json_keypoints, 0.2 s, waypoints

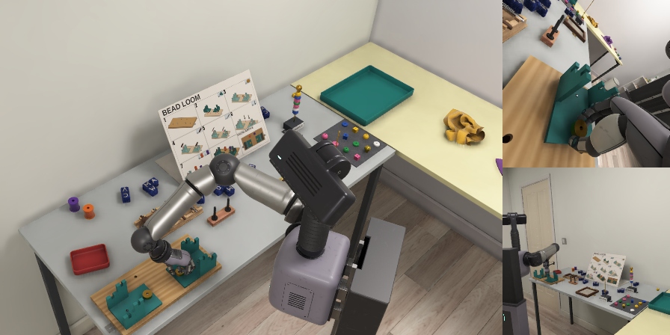R 419 -42 841, 0 0 -100, -84 -54 0, 23, tips 12 19 105, 20 55 106, 6 55 106, -8 34 55. Base. Camera -48 847 2210, 22 -70 -68, -93 -35 7
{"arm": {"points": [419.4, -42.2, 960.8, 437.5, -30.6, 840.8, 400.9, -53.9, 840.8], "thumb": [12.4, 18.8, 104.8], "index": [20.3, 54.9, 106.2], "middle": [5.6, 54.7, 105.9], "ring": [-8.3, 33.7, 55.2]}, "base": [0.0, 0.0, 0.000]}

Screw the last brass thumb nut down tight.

{"arm": {"points": [419.7, -42.5, 960.8, 432.7, -41.5, 840.8, 406.2, -43.3, 840.9], "thumb": [13.3, 31.0, 102.3], "index": [19.4, 48.8, 104.1], "middle": [5.1, 51.8, 103.8], "ring": [-8.3, 33.7, 53.2]}, "base": [-0.1, 0.1, 0.000]}
